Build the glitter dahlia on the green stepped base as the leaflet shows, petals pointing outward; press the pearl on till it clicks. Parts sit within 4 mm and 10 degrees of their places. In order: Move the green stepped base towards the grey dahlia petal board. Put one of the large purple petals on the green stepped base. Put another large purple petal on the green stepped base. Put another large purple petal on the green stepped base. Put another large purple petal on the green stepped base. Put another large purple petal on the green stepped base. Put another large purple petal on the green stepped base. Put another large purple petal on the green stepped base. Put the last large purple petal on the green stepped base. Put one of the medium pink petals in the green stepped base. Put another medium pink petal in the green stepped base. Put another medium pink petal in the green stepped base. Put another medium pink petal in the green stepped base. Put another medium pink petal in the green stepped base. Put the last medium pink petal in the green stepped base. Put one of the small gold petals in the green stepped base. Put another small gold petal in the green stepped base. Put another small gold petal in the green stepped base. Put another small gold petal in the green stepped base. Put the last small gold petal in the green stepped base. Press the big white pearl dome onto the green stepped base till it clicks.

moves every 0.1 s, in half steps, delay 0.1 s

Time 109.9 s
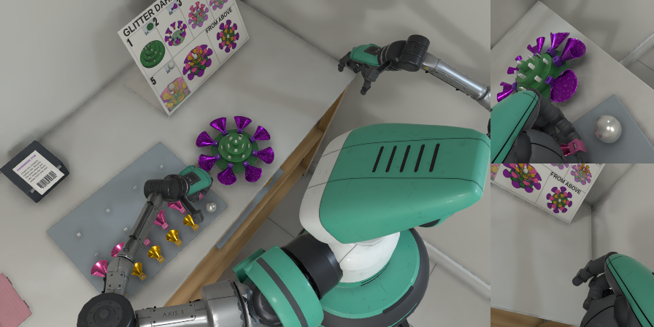C563 R590726431501600500440500580052t515501625i515592626m506543574r490540566l478539559e680706385 L490779363500600500431500428002t515466624i516442626m506456572r490460564l479461558e456705269

L500494500i502512496m500500497r500500497l501499497
L500484500i502512496m500500497r500500497
L500468500t501489497m500500497r500500497l500500498e502486495
L500450500m500500497r500500497l500500498
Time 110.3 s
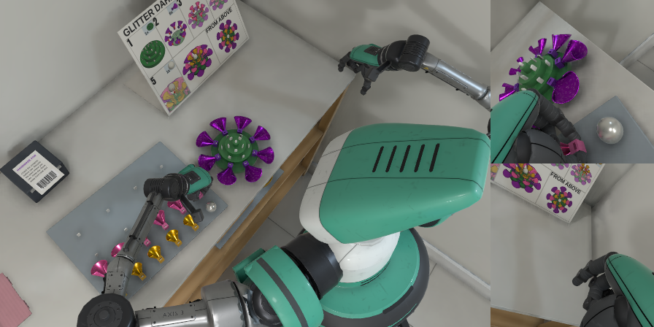C563 R590726431501600500440500580052t515501625i515592626m506543574r490540566l478539559e680706385 L490776363500600500431500428002t515466624i516442625m506456568r490460560l479460555e456704268

L501436502
L503432507m500500497r500499498l500499498
L509438523500502500500
L520452550501506502500m500500497r500499498l500499498
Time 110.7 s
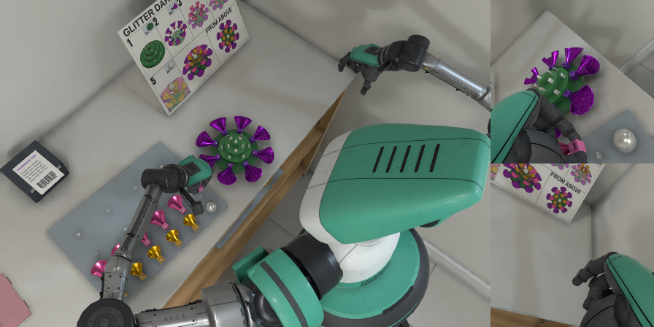C563 R590726430501600500440500580052t515501625i515592626m506543574r490540566l478539559e680706385 L491762365500600501431500428002t515466624i516442625m506456565r490459558l479459552e456700268

L532468580502510504500e492462590
L544484606504512503500e499462620
L548496619504514505500t502489496m500499499r499498499l500499500
L550500624506514504500
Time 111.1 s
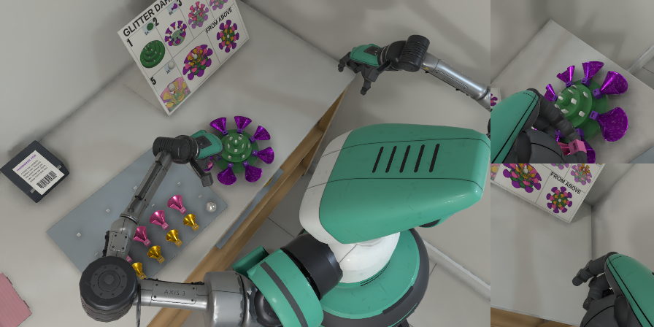C563 R590726431501600500440500580052t515501625i515592626m506543574r490540566l478539559e680706385 L499758385497600502425499434002t515466624i516442625m507456563r490458556l478459551e456694291

L548502619506514504500e528502628
L541508605506512504500e532504604
L531516578506508504500
L518522547505506502500
